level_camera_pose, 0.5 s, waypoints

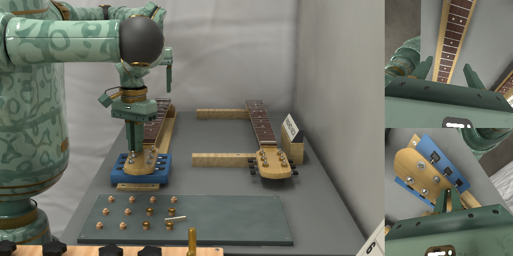R -146 416 1221, 0 100 -1, -84 0 54, 12. L -116 328 1501, 0 100 0, 100 0 -3, 75. Base. Camera 469, 0 29 96, 100 1 0
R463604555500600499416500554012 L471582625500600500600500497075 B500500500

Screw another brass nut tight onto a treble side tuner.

R464604555500600499512501599000
